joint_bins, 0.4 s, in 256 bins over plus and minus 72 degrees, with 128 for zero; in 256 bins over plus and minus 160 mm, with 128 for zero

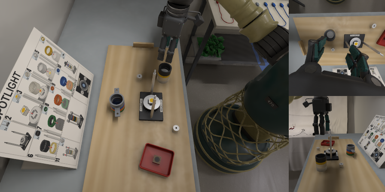R joints 133 58 74 111 -62 -101 -84, 612 -287 227, 1 1 -100, 68 73 1, 70. Torso joints 414. Camera 895 86 655, -25 -46 -85, -91 41 5

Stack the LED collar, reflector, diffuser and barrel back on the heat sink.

124 138 122 141 120 135 143 160 129
